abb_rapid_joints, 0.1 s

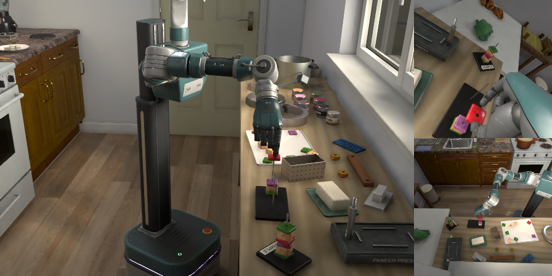R joints 117 46 -118 68 74 -78 83, 681 -398 1007, 9 5 -99, 49 -87 0, 16, tips 15 25 124, 14 70 125, 7 43 73, -10 40 65, -21 39 59. Torso joints 587. Base. Camera 1142 -1424 1500, -51 77 -38, 83 56 1
MoveAbsJ [117.5,46.2,-117.9,68.0,74.2,-78.3,83.5], vmax, fine, tool0;
g_MoveTo 16.5;
Set_thumb [14.8,25.2,124.0];
Set_index [14.5,69.9,125.2];
Set_middle [6.6,43.5,73.5];
Set_ring [-9.9,40.0,65.4];
Set_little [-21.2,38.8,59.2];
Set_torso [586.9];
Set_base [0.0,0.0,0.0];

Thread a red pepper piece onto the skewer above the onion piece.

MoveAbsJ [117.6,46.4,-118.1,68.7,73.5,-78.2,84.0], vmax, fine, tool0;
g_MoveTo 11.2;
Set_thumb [15.8,26.2,124.0];
Set_index [15.5,67.9,125.2];
Set_middle [6.5,43.7,73.9];
Set_ring [-10.0,40.1,66.6];
Set_little [-20.8,38.8,59.5];
Set_base [0.0,-0.1,0.0];
